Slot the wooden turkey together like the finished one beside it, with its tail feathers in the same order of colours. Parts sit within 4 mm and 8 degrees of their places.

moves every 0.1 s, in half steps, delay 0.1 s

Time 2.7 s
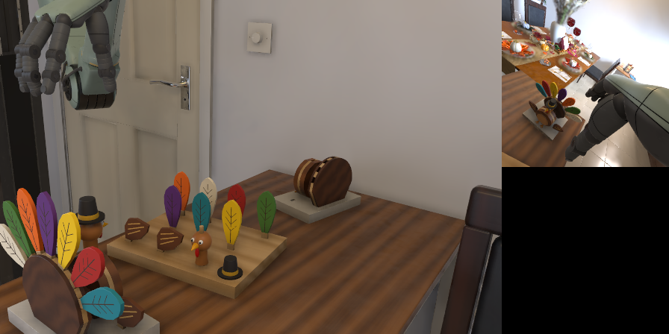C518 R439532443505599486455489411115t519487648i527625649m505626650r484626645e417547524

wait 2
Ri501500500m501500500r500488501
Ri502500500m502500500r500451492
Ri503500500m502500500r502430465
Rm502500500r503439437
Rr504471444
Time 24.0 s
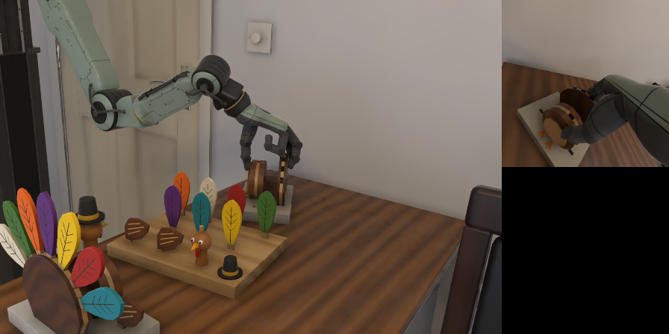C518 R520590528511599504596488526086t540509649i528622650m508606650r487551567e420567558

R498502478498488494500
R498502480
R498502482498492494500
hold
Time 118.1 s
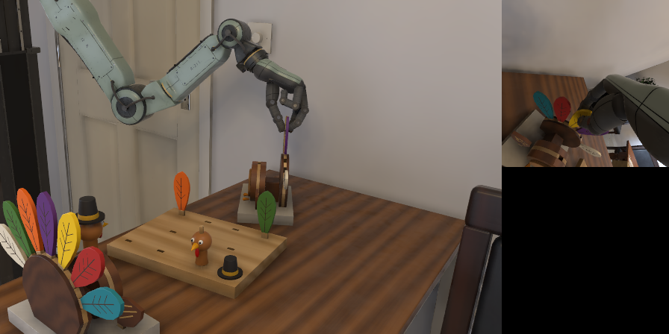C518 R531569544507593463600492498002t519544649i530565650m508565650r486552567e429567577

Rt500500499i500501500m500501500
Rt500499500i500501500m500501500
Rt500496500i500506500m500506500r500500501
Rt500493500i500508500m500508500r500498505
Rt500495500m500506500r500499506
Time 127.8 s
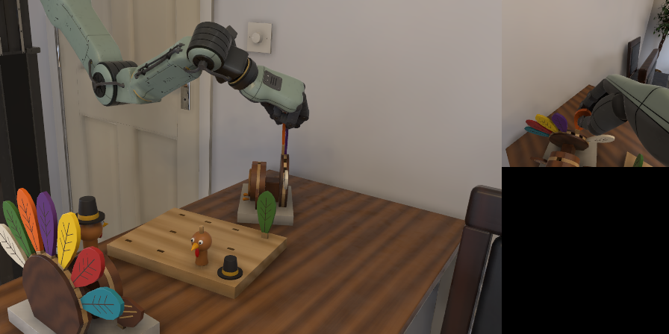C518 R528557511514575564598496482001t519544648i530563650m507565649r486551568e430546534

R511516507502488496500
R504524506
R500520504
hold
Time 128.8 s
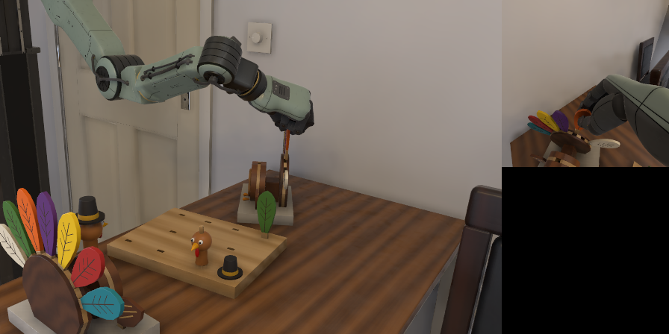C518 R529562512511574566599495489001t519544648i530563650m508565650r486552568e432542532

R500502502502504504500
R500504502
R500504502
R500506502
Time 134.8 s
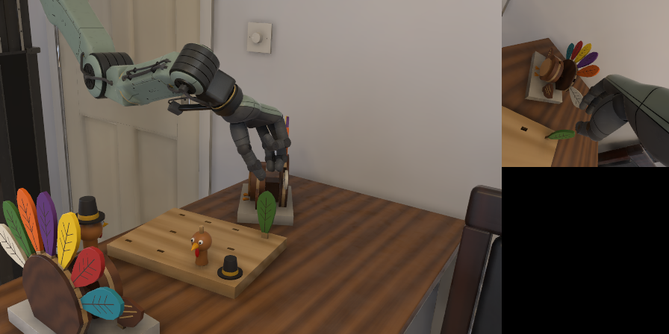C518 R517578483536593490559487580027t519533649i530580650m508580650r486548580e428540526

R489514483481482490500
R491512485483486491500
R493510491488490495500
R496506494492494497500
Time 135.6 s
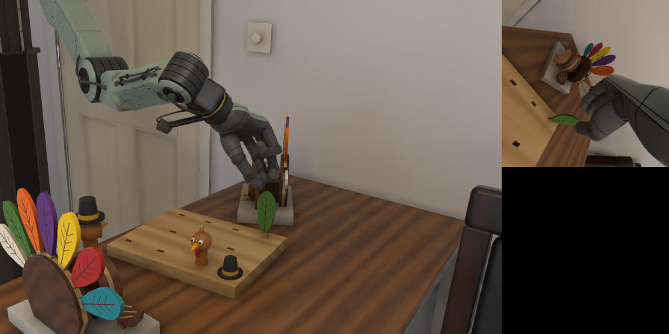C518 R514581478546587481545496589027t519533649i530580650m508580650r486548580e425543526

R504514500t500504500i500495500m500496500
R506530499t500505500i500494500m500495500
R508542497t500505500i500494500m500495500
R508546497t500504500i500494500m500495500
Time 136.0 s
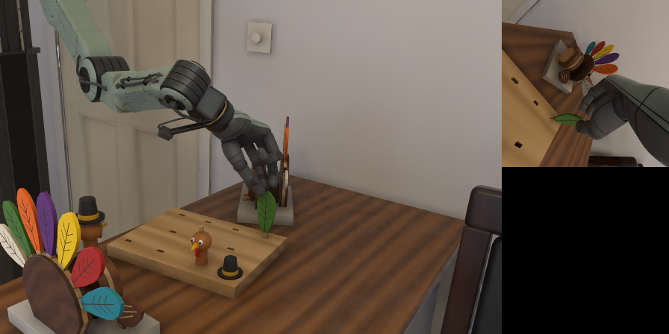C518 R515586478546587481545496589020t519537649i530575650m508576650r486548580e425542526

R506540498t500504500i500494500m500495500
R506528498t500504500i500494500m500495500
R504512500t500504500i500493500m500494500
R500502500t500504500i500493500m500494500
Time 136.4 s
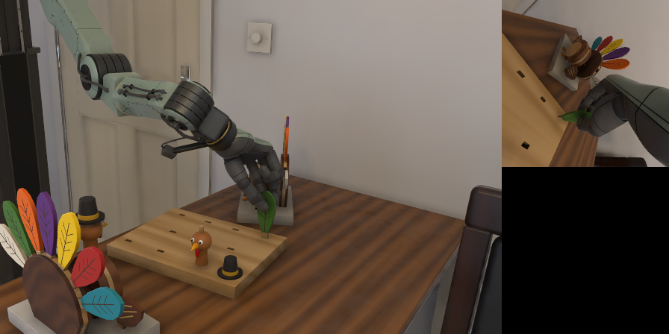C518 R517594477546587481545496589009t520541649i530568651m508570650r486548580e426541525

Rt500504500i500494499m500494500
Rt500501500i500497499m500499500
Rt501508497i499495498m500497498r500500499
Rt502515494i498493497m499495496r500500496
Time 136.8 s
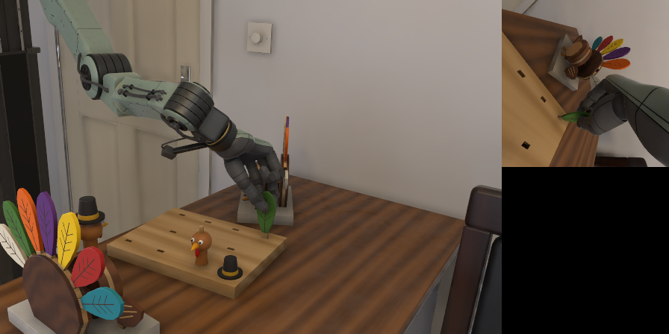C518 R517594477546587481545496589003t519542649i531564651m508565651r486548580e426541525

Rt502520493i498490496m499492495
Rt502518494r500500496
Rt502518494i498490496r500500497
Rr500500497
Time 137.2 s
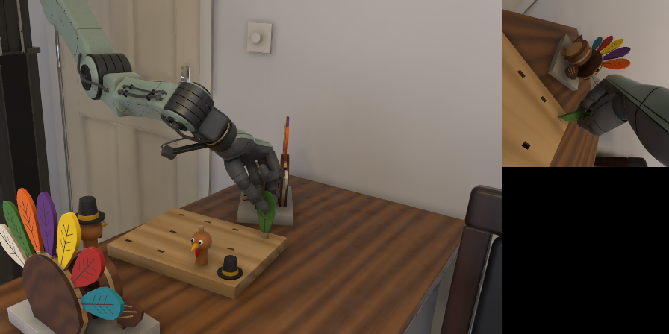C518 R517594477546587481545496589001t520544648i531563650m508565649r486548575e426541525

R500498500r500501497
R500484500r500501497
R500470502
R502458504502504502500r500501497
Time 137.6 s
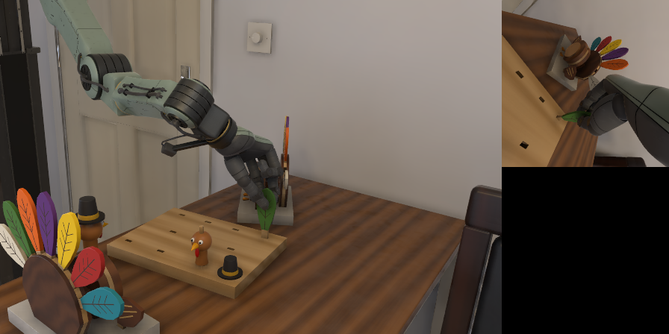C518 R517591477546587481545496589001t520544648i531563650m508565649r486549571e426541525

R504454506506508503500
R509462511510516505500
R511474515515524507500m499492497r500501498
R513482517519528508500
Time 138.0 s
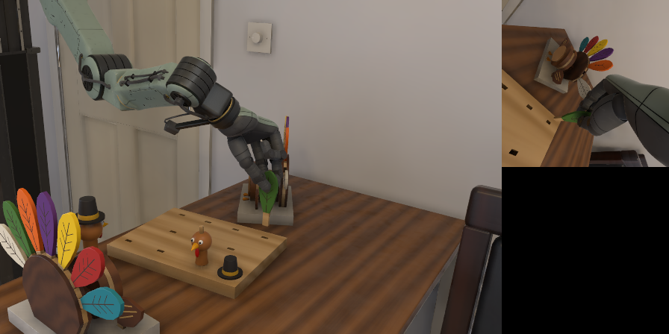C518 R518583479541589482554493584001t519544648i531563650m508565649r486550569e426541526

R513482517519528508500
R511482517519528508500
R511482517519528508500
R513482517519526508500
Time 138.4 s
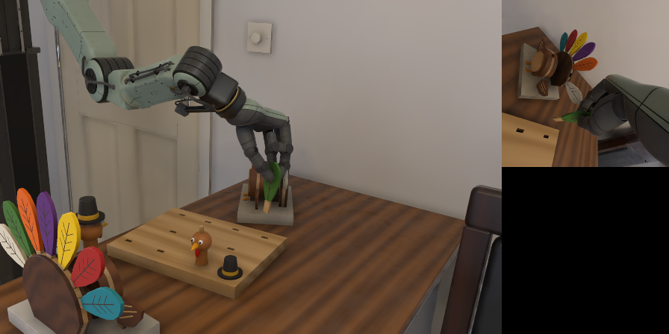C518 R520579483531594487571486569001t519544648i531563650m508565650r486551567e427543528

R513482517519526508500
R513480515519528508500
R511482515519528508500
R511482517519528508500
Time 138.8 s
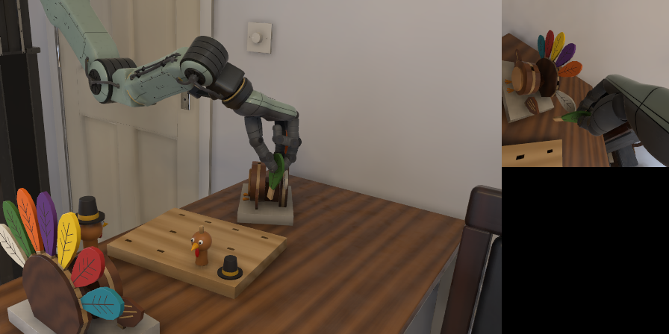C518 R523575487522597495585483550001t519544648i531563650m508565650r486551567e429544530

R513482517519528508500
R513482517519528510500
R511482517519528510500
R511482515517528509500
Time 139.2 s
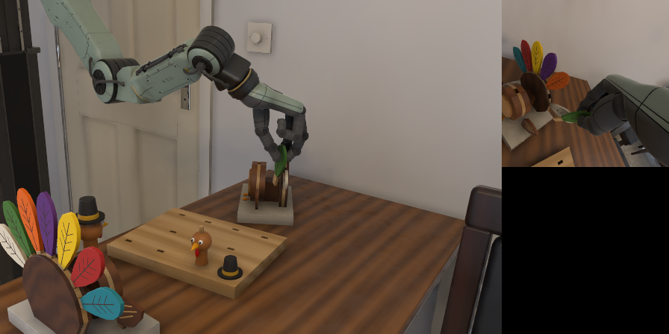C518 R525571491515599506595484527001t519544648i531563650m508565650r486551567e430544532

R511482515517526509500
R509482515519526508500
R509486515517526509500
R509496515515522507500
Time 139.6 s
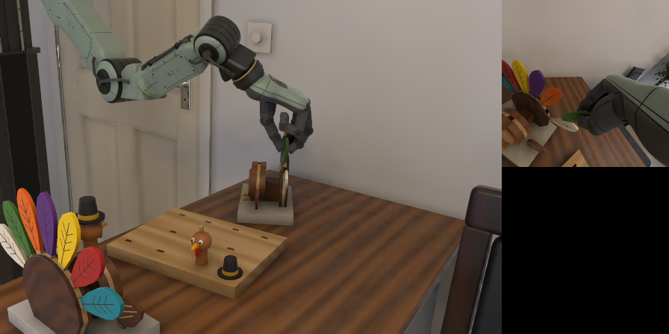C518 R527568495511598516599488508001t519544648i531563650m508565650r486551567e432544534

R509504517512518505500
R505516516506510503500
R501522512502504502500
R501514506
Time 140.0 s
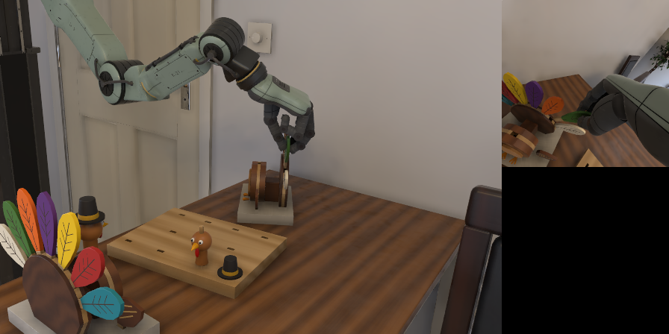C518 R528569499509597523599493493001t519544648i531563650m508565650r486551567e433545536

R500502502
hold
hold
hold
R500502502500504504500
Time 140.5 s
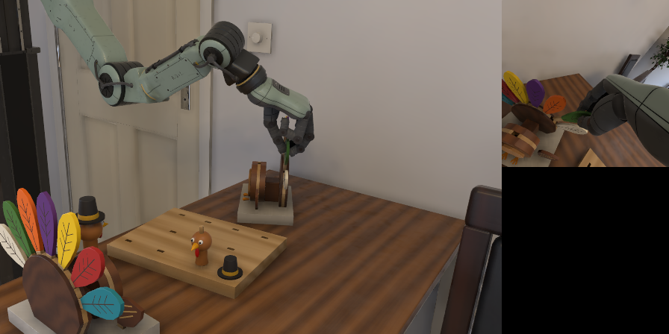C518 R528570499509597523599493493001t519544648i531563650m508565650r486551567e432546537

R502502504501508506500
R502500504501508506500
R502502502
R500504502500502502500
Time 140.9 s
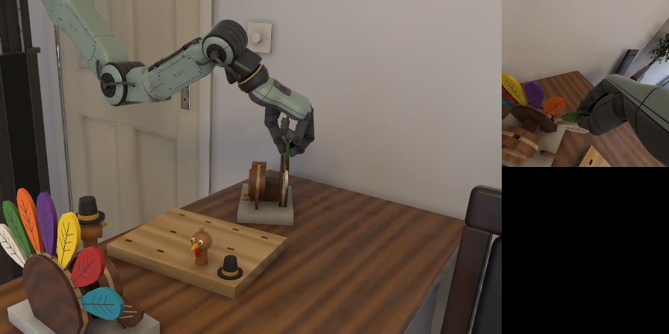C518 R529571500506597523599497488001t519544648i531563650m508565650r486551567e433546538

R500504504
R500504504
R500504504t503518494i497489496m500492496r500501500
R500504504
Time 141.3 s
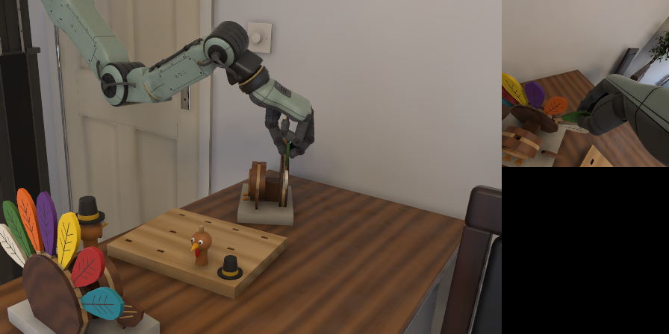C518 R529572501506597523599497487001t519544648i531563650m508565650r486551567e433547539

R501504506
R499506506
R499508508
R501512510
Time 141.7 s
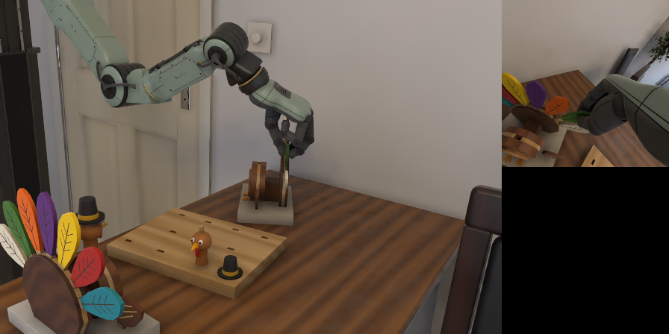C518 R529572501506597523599497487001t519544648i531563650m509565650r486552567e433547539

R501514514
R501514512
R501512510
R501512510
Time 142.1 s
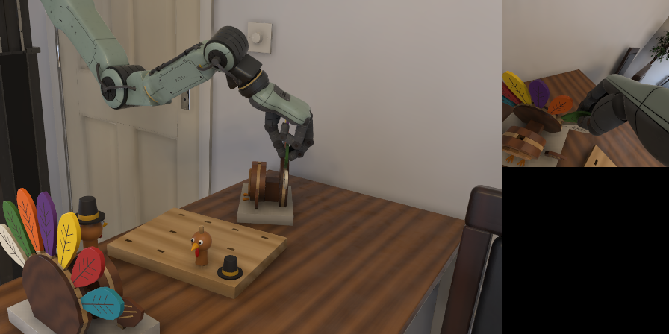C518 R529574503506597523599497487001t519544648i531563650m509565650r486552567e433549540

R501512512
R501512512
R501512512
R501510510
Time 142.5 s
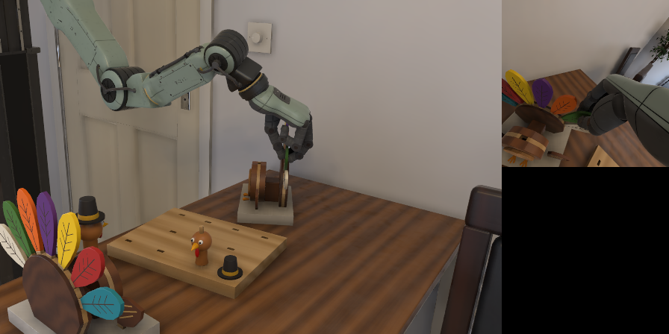C518 R529576505506597523599497487001t519544648i531563650m509565650r486552567e432550542

R501510508
R501510506
R501508508
R501508508
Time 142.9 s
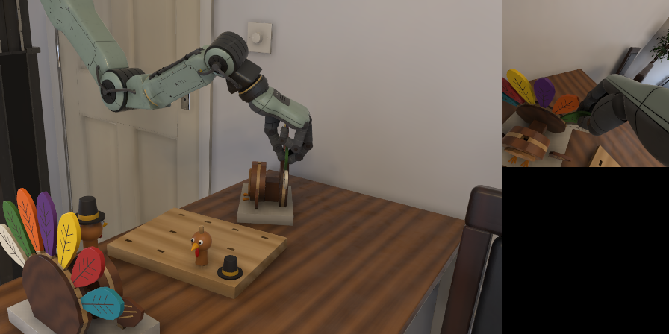C518 R529576506506597523599497487000t519544648i531563650m509565650r486552567e432551542

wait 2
R501506506t502509497i499495498m499496498
R500506504t501500500i500499500m500499500
R500504502t500499500i500501500m500501500
R500500500
Rt500500499i500501500m500501500
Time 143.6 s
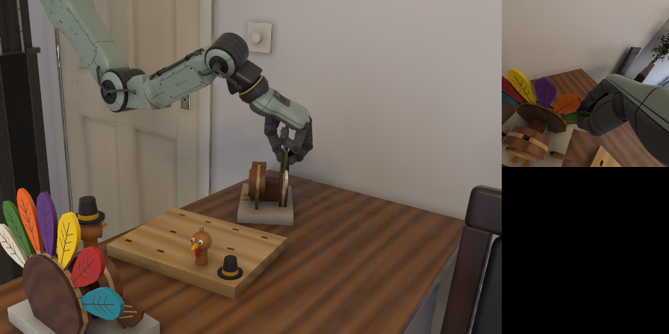C518 R529577506506597523599497487004t519542649i531564651m509566650r486552567e432551543

R500498498t500499500i500501500m500501500
Rt500496500i500505500m500506500r500500501
Rt500493501i500511500m500508500r500498505
Rt501495500i500509499r500497508
Rt501498500r500497508
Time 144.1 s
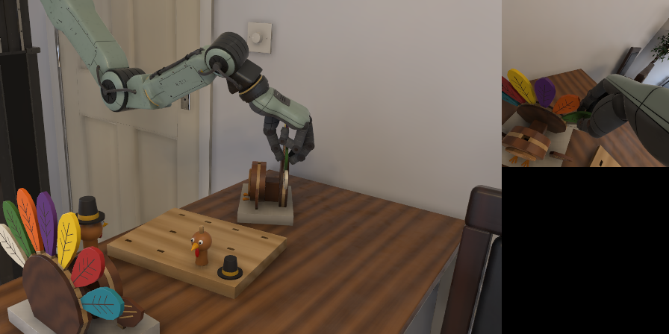C518 R529577506506597523599497487012t519538648i531569650m509571650r486551569e432551542

R500496496i500501500r500499506
R499488488t500497500i500504500m500504500r500500504
R498476476t500494500i500507500m500507500r500500503
R495466460500502498500t500490500i500510500m500510500
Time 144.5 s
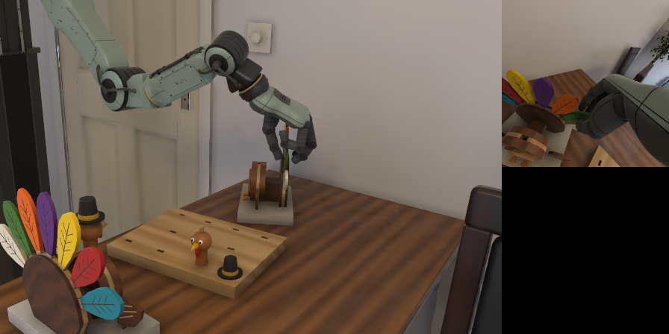C518 R529575505506597523599497487020t520536648i531575650m509575650r486549578e432550541

R485468445498504496500t500489500i500511500m500511500
R470492428495508490500t500488500i500511500m499511500
R455516419491512483500t500489500i500510500m499510500
R445528418488516481500t500494500
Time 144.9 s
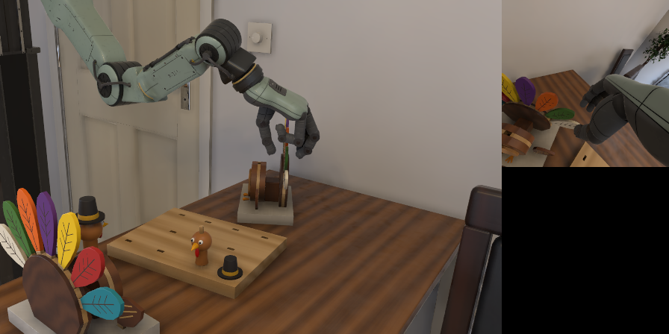C518 R526570492510597521599493484045t519524649i531588650m509588650r486548579e431547536

R439532421486518481500
R436530425485518483500
R432528427485518483500
R430526430485518483500
